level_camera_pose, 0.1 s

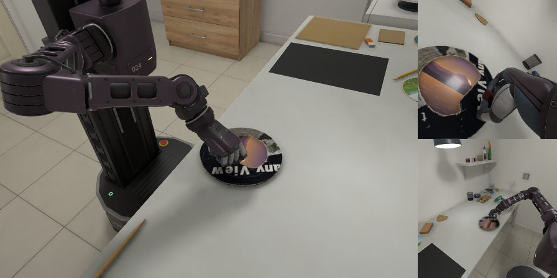R 9 513 472, 0 100 0, 88 0 -47, 12, tips 14 21 90, 14 55 91, 5 36 60, -8 34 54, -18 33 49. Camera 547, -4 68 73, 100 6 0
R502628368500600500588500453012t500500500i500500500m500500500r500500500l500500500

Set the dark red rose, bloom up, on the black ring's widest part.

R501632368500600500588500453012i500499499
